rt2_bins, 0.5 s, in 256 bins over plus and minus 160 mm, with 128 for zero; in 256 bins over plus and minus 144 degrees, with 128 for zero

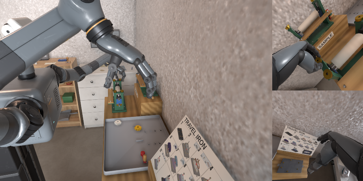R 412 -331 590, 0 0 -100, 91 -42 0, 96, tips 17 -13 122, 29 106 123, 6 107 125, -18 107 121. L 517 685 197, -1 0 -100, -95 31 0, 19, tips 18 -30 123, 25 -65 124, 6 -64 124, -13 -41 58. Base. Camera 340 -730 775, 20 88 -44, 97 -22 1

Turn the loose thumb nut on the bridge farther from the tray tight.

0 128 128 128 128 128 128 0 128 128 128 128 128 128 128 128 128 128 128 128 129 128 128 128 128 155 189 128 130 128 128 126 128 128 125 128 128 128 128 128 128 128
